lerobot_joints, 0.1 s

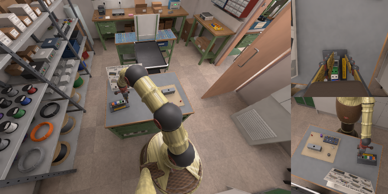R joints -24 39 30 75 0 36 105, 623 261 103, 0 0 -100, -99 -15 0, 41. Torso joints 411. Base. Camera 48 183 1027, 52 -12 -85, -22 -98 1
{"j1.pos": -23.5, "j2.pos": 39.2, "j3.pos": 30.0, "j4.pos": 75.0, "j5.pos": 0.4, "j6.pos": 35.5, "j7.pos": 104.5, "grip.pos": 31, "t1.pos": 410.6, "forward.pos": 0.0, "left.pos": 0.0, "turn_left.pos": 0.0}

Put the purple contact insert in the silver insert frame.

{"j1.pos": -18.5, "j2.pos": 34.6, "j3.pos": 32.9, "j4.pos": 80.8, "j5.pos": -0.4, "j6.pos": 31.7, "j7.pos": 99.1, "grip.pos": 32, "t1.pos": 410.7, "forward.pos": 0.2, "left.pos": 0.1, "turn_left.pos": 0.0}
